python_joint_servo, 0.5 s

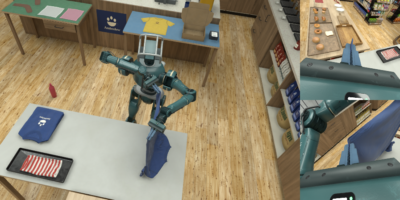R joints 136 12 -91 117 -113 34 81, 310 195 1341, 38 85 -37, 90 -43 -7, 3. L joints 121 43 -110 70 -91 35 20, 721 287 1342, 91 -18 -38, -21 -98 -5, 3. Torso joints 468. Base. Camera 1488 511 2618, -63 -20 -75, -38 92 7
right.servo_j([2.369, 0.218, -1.595, 2.041, -1.976, 0.591, 1.422])
right.gripper.move(0.003)
left.servo_j([2.119, 0.757, -1.914, 1.217, -1.593, 0.611, 0.348])
left.gripper.move(0.003)
torso.move(0.468)
base.move(0.000, 0.000, 0.000)

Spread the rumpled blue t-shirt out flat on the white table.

right.servo_j([2.296, 0.414, -1.692, 2.282, -2.078, 0.634, 1.491])
right.gripper.move(0.005)
left.servo_j([2.034, 0.631, -1.984, 1.268, -1.808, 0.527, 0.612])
left.gripper.move(0.000)
